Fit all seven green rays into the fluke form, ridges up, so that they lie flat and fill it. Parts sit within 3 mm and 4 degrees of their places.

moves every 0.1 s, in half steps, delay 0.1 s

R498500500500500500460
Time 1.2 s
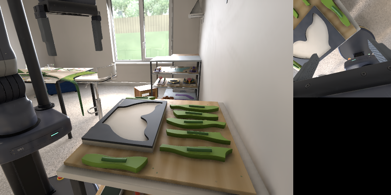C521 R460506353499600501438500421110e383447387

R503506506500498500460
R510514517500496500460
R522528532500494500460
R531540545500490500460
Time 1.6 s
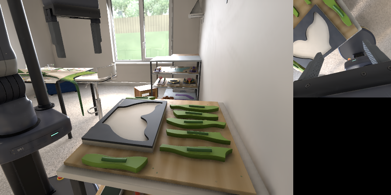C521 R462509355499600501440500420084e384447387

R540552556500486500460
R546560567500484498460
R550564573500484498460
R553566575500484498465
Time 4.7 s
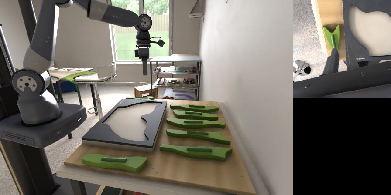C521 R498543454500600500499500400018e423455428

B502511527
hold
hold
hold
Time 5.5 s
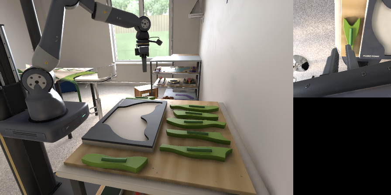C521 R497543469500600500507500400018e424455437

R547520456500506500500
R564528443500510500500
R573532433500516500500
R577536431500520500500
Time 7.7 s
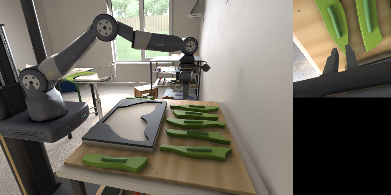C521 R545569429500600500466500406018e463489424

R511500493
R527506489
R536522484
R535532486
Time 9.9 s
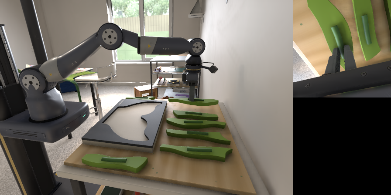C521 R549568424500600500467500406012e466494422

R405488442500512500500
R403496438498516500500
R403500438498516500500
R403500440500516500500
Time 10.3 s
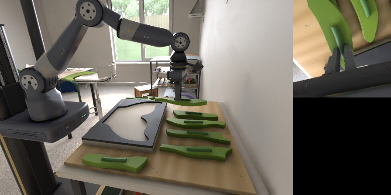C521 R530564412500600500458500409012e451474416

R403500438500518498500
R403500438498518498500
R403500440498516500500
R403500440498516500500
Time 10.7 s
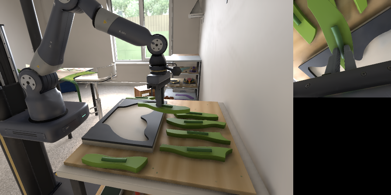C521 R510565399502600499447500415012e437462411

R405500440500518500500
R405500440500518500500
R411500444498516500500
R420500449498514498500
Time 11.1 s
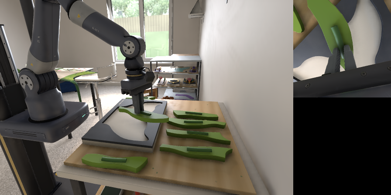C521 R489565387502600499436501423012e424455408

R439500462498510500500
R457500475500506500500
R478500486
hold
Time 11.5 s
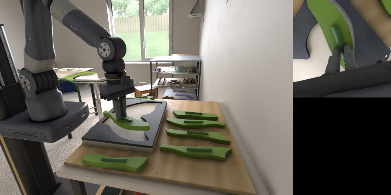C521 R475565378503600498431500428012e416451406

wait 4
R500500500
hold
hold
hold
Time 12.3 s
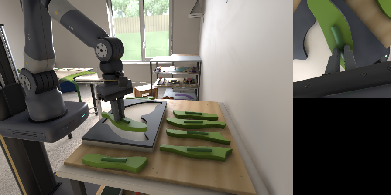C521 R475565378503600498430501428012e415451406

R502512498
R504524498
R502526498
R500522500
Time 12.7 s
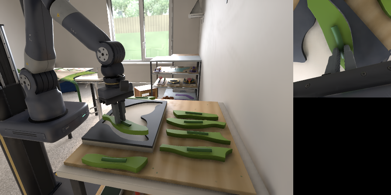C521 R475569377503600498430500428012e417452405

R498516500
R498510500
R496506502498502500500
R494502505500504500500
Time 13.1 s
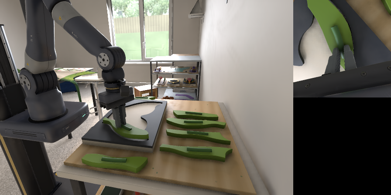C521 R475572377503600498430500428012e420453404

R496504504502502502500
R500506500504500504500
R501506494504496504500
R501504490502494502500
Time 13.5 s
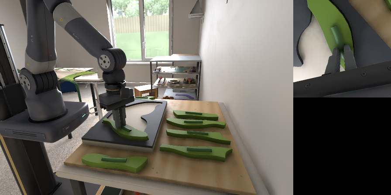C521 R475573378501600500430500429012e421454403

R499504494
R498504500
hold
R498500500500500500510
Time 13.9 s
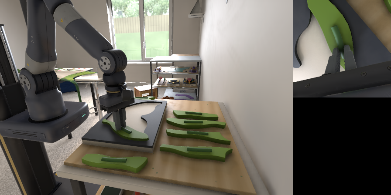C521 R475574377500600500431500427012e422455402

R500500500500500500506
hold
hold
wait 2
R502482500
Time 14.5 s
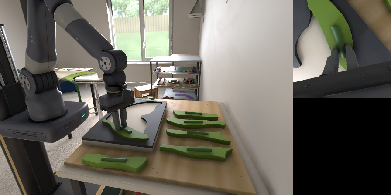C521 R475574377500600500431500427018e422455402

R510466499
R538462498500494500500
R568470494500488500500
R592482494500480500500
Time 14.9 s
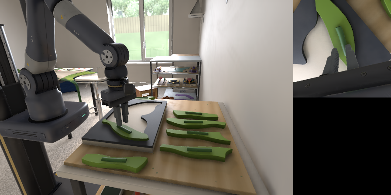C521 R479569377500600500433500426018e421454403

R600494493500474500500
R606502492500470500500
R608504492500470500500
R606504492500470500500
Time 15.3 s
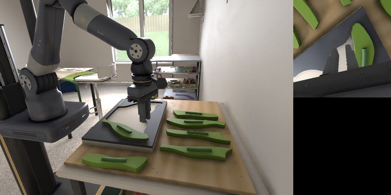C521 R500567375500600500447500415018e434462401

R604502492500470500500
R598502493500472498500
R586502494500474498500
R564500495500482498500
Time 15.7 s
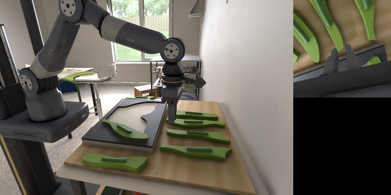C521 R523568373499600500467500406018e450476398

R544500495500488498500
R522498498
hold
hold
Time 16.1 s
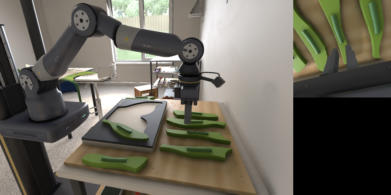C521 R533568372499600500477500403018e456485397

hold
hold
R514502496
R529508493
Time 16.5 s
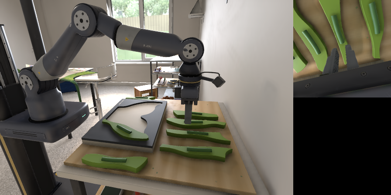C521 R534568372500600500477500403018e456485397

R537524492500502500500
R537534492
R524538495
R508536497
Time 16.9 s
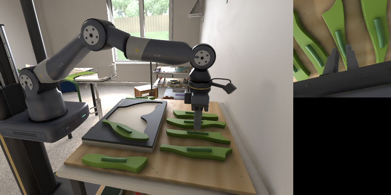C521 R542574371499600500476500403018e462495395

R500526498
R498516500
R498506500
hold
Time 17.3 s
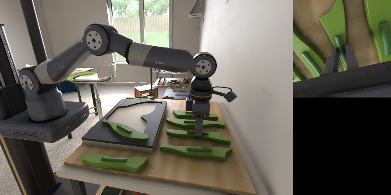C521 R542579371500600500476500403018e464499395

R498502500500500500482
hold
hold
hold
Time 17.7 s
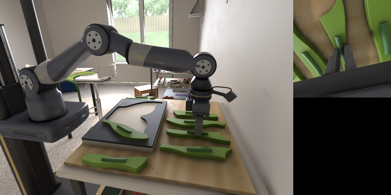C521 R542579371500600500476500403012e464499395

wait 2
R498484500
R496462500
R482438504
R465428508500502500500
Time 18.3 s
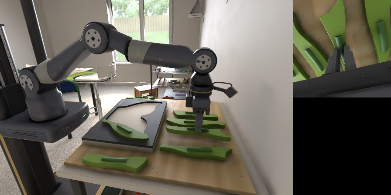C521 R542574371500600500476500403012e464498395

R435442515500504500500
R410468520500508500500
R394486524500512498500
R392496524500514498500
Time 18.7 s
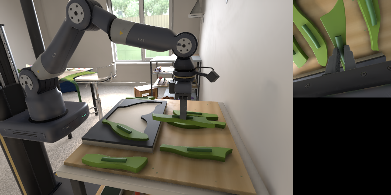C521 R527564374501600500471500404012e453479398

R392502524500514500500
R392502524500516500500
R392502524500516498500
R394500524500516498500
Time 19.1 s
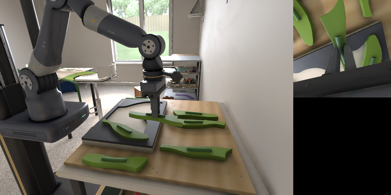C521 R504565380502600499460500408012e436463403

R402502523500516500500
R412502522500514500500
R431500516500510500500
R453500509500506500500
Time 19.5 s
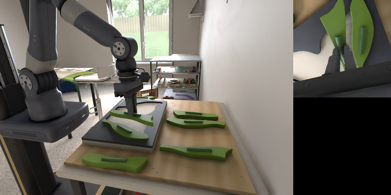C521 R484565385504600498451500413012e422454407

R476500505
hold
hold
hold
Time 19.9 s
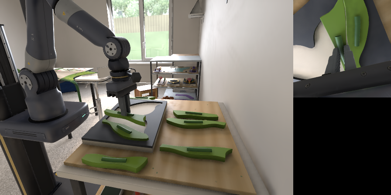C521 R480565386503600498449500414012e417451408

R500512498
R500524498
R500528500
R500522500
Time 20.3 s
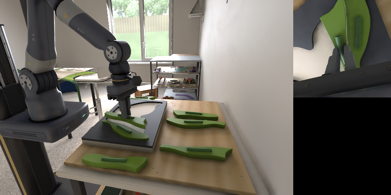C521 R480569385503600498449500414012e419452408

R498516500
R498510500
R496506498
R494504499
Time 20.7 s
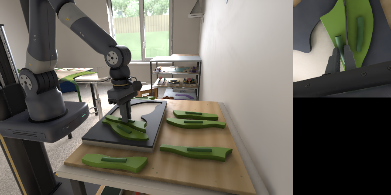C521 R480572385503600498449500414012e421453407

R494504501500500502500
R498506500503500506500
R502506498
R502504496502498504500
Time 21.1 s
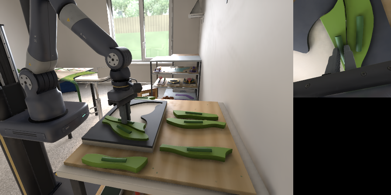C521 R479573385501600499449500414012e422454406

R500504498
R500504500
hold
R498500500500500500510
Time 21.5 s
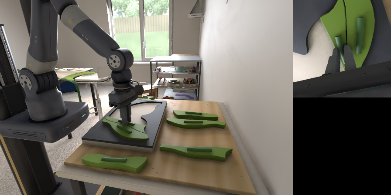C521 R479574385499600500450500413012e424455406

R498500500500500500506
hold
R500500500
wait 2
R500484500
